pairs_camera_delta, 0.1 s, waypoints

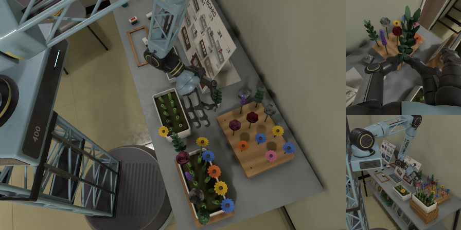R 156 -48 996, 74 61 28, -51 78 -36, 0, tips 0 -14 175, 30 101 174, 0 9 177, -30 101 174. Camera 1094, -16 -42 -90

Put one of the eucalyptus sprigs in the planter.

position x=-37 y=+7 z=-16 rotation rx=+3.0 ry=+3.7 rz=+18.5 grip=-1 thumb thumb_x=+0 thumb_y=+4 thumb_z=-2 index index_x=+0 index_y=+0 index_z=+0 middle middle_x=+0 middle_y=-6 middle_z=-2 ring ring_x=+0 ring_y=+0 ring_z=+0
